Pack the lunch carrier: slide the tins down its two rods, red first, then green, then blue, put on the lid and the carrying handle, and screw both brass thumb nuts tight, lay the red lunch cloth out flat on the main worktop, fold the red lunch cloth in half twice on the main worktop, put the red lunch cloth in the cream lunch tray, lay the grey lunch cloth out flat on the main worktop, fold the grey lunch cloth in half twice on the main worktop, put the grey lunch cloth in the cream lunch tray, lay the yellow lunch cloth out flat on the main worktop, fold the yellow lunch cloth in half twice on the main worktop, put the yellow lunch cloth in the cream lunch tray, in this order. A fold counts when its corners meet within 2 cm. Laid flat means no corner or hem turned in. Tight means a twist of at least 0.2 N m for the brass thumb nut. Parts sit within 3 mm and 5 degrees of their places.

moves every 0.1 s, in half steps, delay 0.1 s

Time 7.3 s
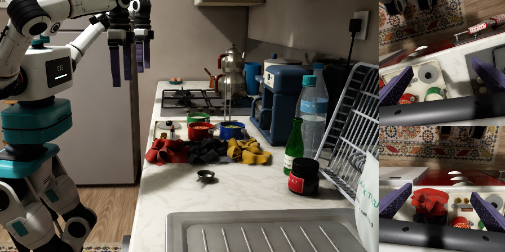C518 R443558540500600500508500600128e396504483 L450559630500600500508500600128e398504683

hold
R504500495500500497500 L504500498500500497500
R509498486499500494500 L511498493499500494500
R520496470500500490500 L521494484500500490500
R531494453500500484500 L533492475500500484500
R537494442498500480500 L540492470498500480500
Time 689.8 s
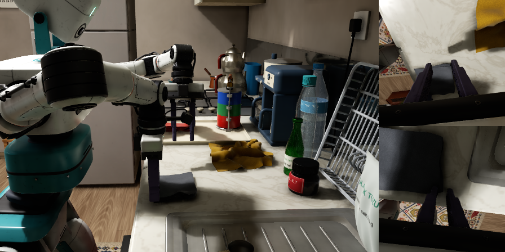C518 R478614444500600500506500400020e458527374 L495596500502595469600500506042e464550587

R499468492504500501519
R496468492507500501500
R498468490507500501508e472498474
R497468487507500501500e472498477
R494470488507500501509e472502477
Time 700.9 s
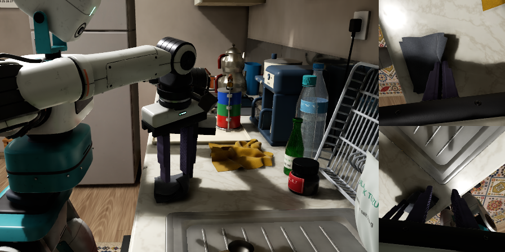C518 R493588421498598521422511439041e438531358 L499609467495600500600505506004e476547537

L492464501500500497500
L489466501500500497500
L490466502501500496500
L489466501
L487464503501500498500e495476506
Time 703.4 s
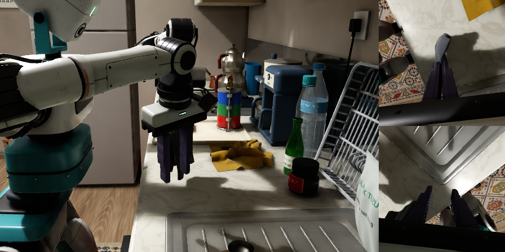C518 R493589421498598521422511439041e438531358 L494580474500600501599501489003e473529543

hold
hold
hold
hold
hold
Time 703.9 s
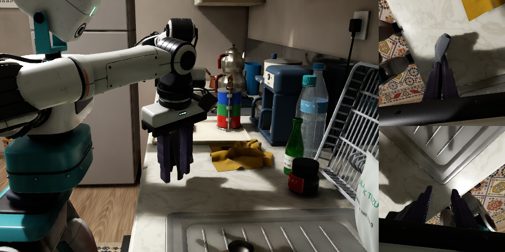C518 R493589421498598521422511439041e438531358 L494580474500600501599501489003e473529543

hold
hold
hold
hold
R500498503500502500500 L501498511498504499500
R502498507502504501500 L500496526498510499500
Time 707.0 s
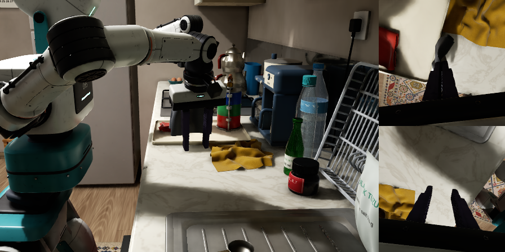C518 R505586460498596527403505476041e460518382 L502577547500600504543504410003e452529596

R513500539502508501500 L515502551504518501500e486496511
R514502537503508503500 L519504549504516501500e487488507
R514504537503508503500 L523504547504516501500e491494505
R514504537502508501500 L526506547504516501500e497502503
R515502538502508501500 L528508548506516502500
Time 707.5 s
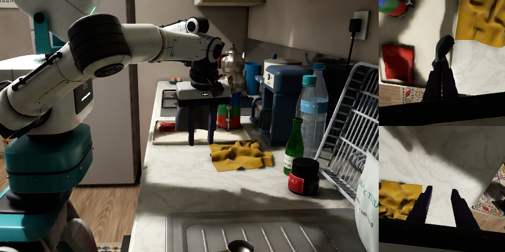C518 R508587471498596529401503484041e465517390 L507578561500600508527508404003e449529599

R515504538502508501500 L529510547506516502500
R515506538502508504500 L533512545504518501500
R515506538502508504500 L536512545504518501500
R514504537502508501500 L534510543504516501500
R512504530503506500500 L528508535506512499500
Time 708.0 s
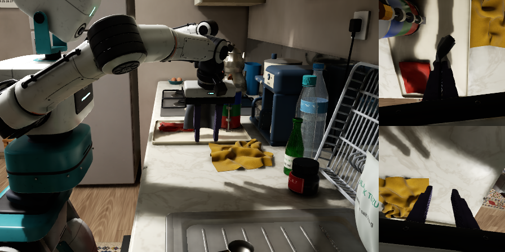C518 R513588481498595530400500492041e469517400 L516581574499599512512512401003e451531598

R509504520502504501500 L520506524504510498500
R505502509 L511504512
hold
hold
hold
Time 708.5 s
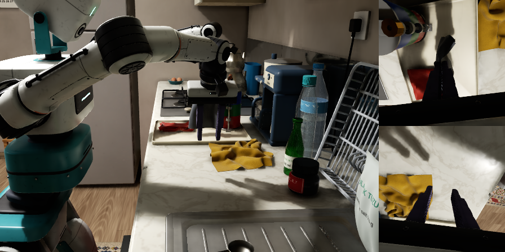C518 R514589485498595531400499494041e471518404 L520583578500599514506514401003e452532598

hold
hold
hold
hold
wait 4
L500500510499502502500
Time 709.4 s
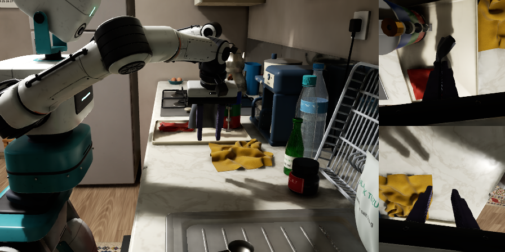C518 R514589485498595531400500494041e471518404 L520582578500599514506514401003e452532598

L502502523499504502500
L503504531500504500500
L504506537502506501500
L504508534502506501500e493496505
L501510527500506500500e495496506
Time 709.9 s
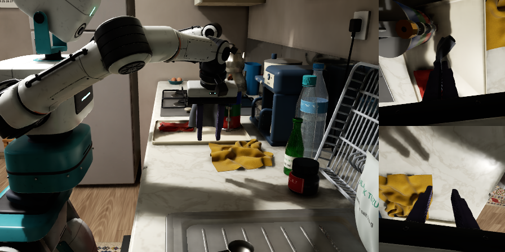C518 R514588485498595531400500494041e471518404 L520584585499599514502514401003e451533599

L502510517500506500500e495504506
L501512511502506501500
L503514503
L502516494504502501500
L501518486504502501500
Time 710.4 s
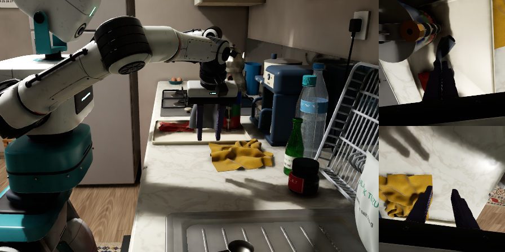C518 R514589485498595531400500494041e471518404 L521587589499599515498515401003e450534600

L502518478506502499500
L502518476507500501500
L500518477506500502500
L499516479504500501500
L501516480506500499500
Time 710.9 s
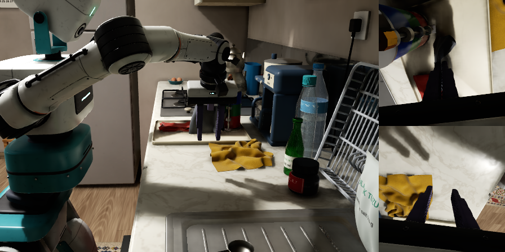C518 R514589485498595531400500494041e471518404 L521592583498598520497520402003e453535598

L502516478506500499500
L500516477504500501500
L500514477504500501500
L502516478506500499500
L501516480506502499500
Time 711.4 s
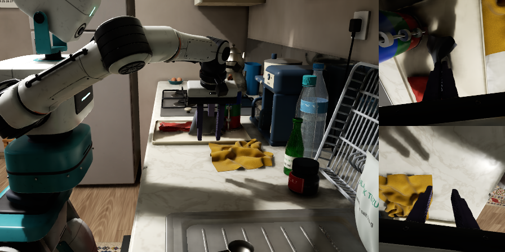C518 R514589485498595531400500494041e471518404 L521596577498597525497525403003e456536595

L501516480504502501500
L502516478504500501500
L502518478506500499500
L501518480506500499500
L501518480504500501500
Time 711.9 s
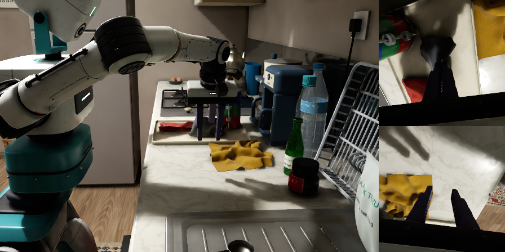C518 R514589485498595531400500494041e471518404 L522601571498595530497530405003e459537592

L502518481504500501500
L502518481506500499500e512496482
L500518482506500499500e511498483
L500518482504500501500
L501520483504500501500
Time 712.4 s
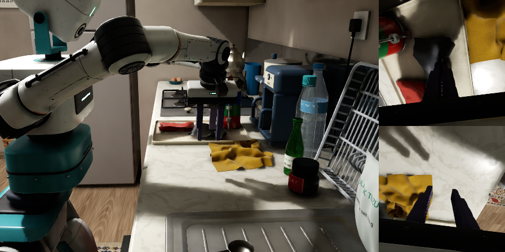C518 R514589485498595531400500494041e471518404 L522606566498594535497535406003e463538587

L501522483
L501522483503500500500
L503522484
L502518488
L501514493
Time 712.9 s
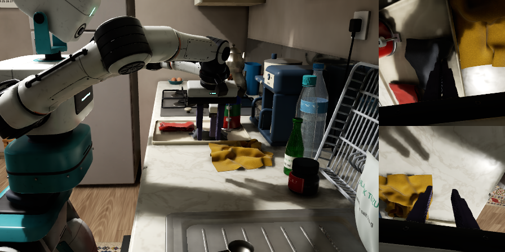C518 R514588485498595531400500494041e471518404 L522612561497593537497537407003e466540583

hold
hold
hold
L499492504497500500500
R501500496 L500482510494500501500
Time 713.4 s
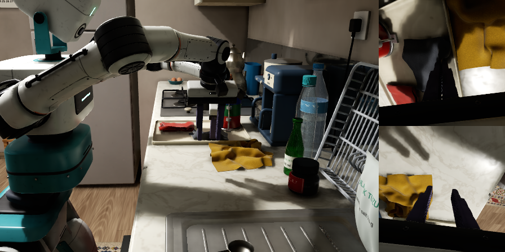C518 R514589485498595531400500494041e471518404 L522613561498593537497537407003e466541583

R499500492 L499472517490500500500
R499500489501500498500 L498464522488498498500
R499500489 L497462523487498497500
R500500487 L497460523488498498500
R500500487 L497460526487498500500
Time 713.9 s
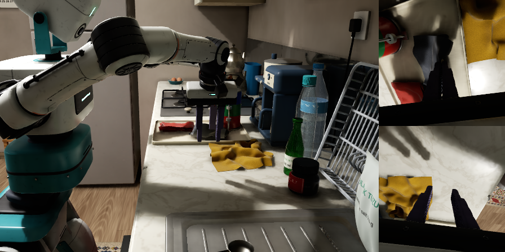C518 R514589482498595531400500494041e470518401 L522604566499596527499527404003e461539589

R501500486 L497460526487498500500e481484520
R501500486 L494458526490496500500e479482519
R501498486 L492460522490496500500e479488519
R501500483 L490462512490498500500e482490516
R501500483 L486462504490498500500e480486515
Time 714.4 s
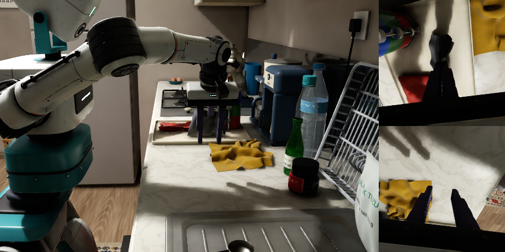C518 R514588479498595531400500494041e470518398 L520593572499599516502516401003e455535595

R501500480 L478460495490498500500e480488515
R502500478 L471458492490496500500
R500500477 L466462485492496501500
R500500477 L464466481492498501500
R502500478 L466476478493498499500
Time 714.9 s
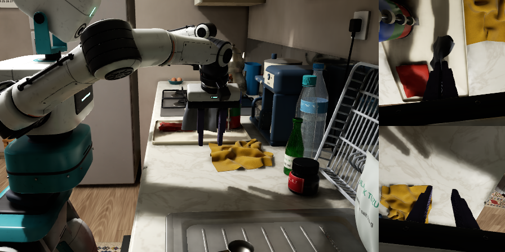C518 R515588473498595531400500494041e468519394 L513582570499600508504508400003e450532600

R501500480 L468486476493498499500
R500502482 L470496473494498501500
R501502483 L471500469
R501500483 L472500465499500502500
R501500483 L469500462
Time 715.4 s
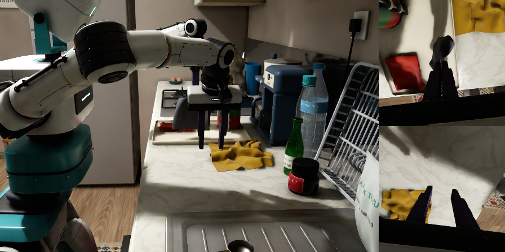C518 R515589468498595531400500494041e466520390 L505580563500600503506503400003e446532603

R501500486e492494494 L469500459497500500500e497492500
R501500486e494492495 L471500456e498490499
R501498486e495498493 L474500453
R501500486e495502491 L477500453496500502500
R501500486e496502492 L479500452
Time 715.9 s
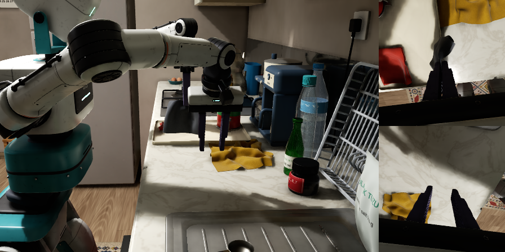C518 R515588463498595531400500494041e465519388 L497580551500600502506502400003e446530602

R500500487e496502492 L482500452
R500500487e496502492 L486500450
R500500487e498502493 L492500452497500500500
R502500488 L494500454496500499500
R500500490 L495502455496500499500
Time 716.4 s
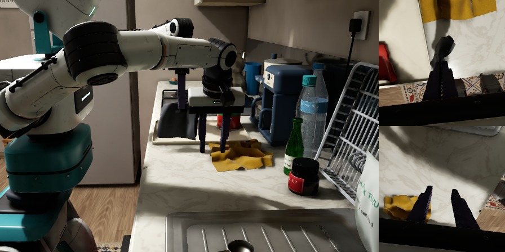C518 R515588460498595531400500494041e464520386 L493580538500600500506500400003e450528598

R500500490 L495502455494500501500
R500500490 L497504453494502501500
R500500490 L497504453496500499500
R500500490 L497504453496500499500e515490476
R500500490 L497506453496500499500
